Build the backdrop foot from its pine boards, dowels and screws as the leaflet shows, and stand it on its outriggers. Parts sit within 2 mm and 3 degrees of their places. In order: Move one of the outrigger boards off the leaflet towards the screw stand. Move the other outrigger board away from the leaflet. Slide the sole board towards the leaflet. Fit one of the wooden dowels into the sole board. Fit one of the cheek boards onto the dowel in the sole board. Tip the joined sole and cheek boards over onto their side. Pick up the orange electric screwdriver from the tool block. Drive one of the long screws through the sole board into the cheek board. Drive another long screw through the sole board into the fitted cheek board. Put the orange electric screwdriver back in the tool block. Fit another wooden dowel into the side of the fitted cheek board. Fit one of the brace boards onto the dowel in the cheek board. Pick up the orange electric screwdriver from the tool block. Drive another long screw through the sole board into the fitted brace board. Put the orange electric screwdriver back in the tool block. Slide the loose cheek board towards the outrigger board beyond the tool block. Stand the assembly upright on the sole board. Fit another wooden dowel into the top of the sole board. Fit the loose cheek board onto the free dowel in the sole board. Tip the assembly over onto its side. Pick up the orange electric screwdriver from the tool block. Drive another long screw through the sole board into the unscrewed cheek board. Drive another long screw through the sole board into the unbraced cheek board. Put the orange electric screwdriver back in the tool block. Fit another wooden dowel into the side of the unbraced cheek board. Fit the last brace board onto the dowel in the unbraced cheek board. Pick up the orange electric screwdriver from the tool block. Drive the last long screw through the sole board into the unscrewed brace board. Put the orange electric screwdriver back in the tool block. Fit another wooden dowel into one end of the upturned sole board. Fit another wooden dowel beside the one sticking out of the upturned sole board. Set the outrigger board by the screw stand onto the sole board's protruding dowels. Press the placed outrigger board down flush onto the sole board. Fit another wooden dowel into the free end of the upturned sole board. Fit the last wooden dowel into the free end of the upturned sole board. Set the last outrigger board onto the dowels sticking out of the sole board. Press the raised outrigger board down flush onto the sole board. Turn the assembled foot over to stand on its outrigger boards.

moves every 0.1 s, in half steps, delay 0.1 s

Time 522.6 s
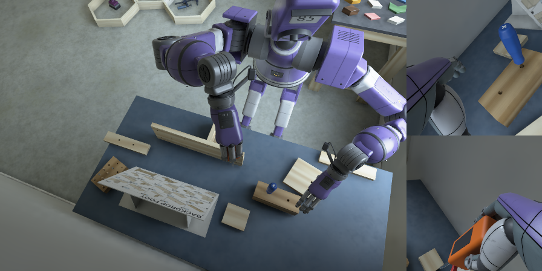C565 R509671320504600497512496401035t510525623i520574625m504577625r487576622e463662396 L584759304500600501570499571096t515536606i521370607m504369608r487369605e663724360

L504446470498506500500
L509456489498506500500
L510470503498504502500
L506486506500502500500
hold
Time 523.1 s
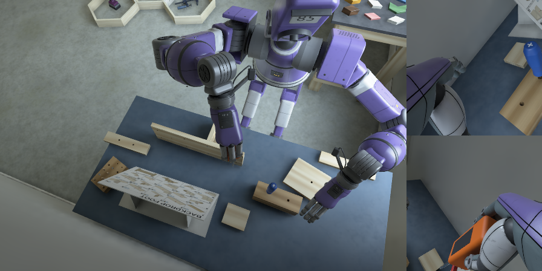C565 R509671320505600497512496401035t510525623i520574625m504577625r487576622e463662396 L585746297500600500574500567096t515536606i521370607m504369608r487369605e659722354

L500500500500500500500
hold
hold
B500504500
B500511501
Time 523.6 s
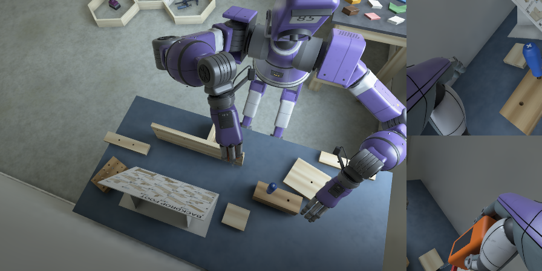C565 R509671320505600497512496401035t510525623i520574625m504577625r487576622e463662396 L585746297500600500574500567096t515536606i521370607m504369608r487369605e659722354

B499518501
B499524501
B499529501
B499531502
B499533502
